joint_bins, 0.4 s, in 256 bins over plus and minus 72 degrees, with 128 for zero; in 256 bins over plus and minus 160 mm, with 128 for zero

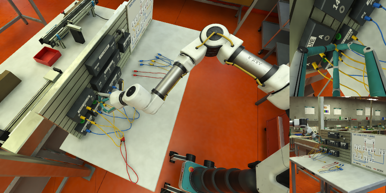R joints 95 34 -116 100 39 -59 -87, 781 -124 220, 71 -4 -70, -70 4 -71, 8, tips 0 -13 199, 9 -1 196, -9 -1 196. Torso joints 476. Base. Camera 471 135 899, 14 -47 -87, -95 -32 2

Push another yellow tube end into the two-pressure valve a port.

128 127 128 125 129 129 127 16 128 128 128 128 128 128 128 128 128 128 128 128 128
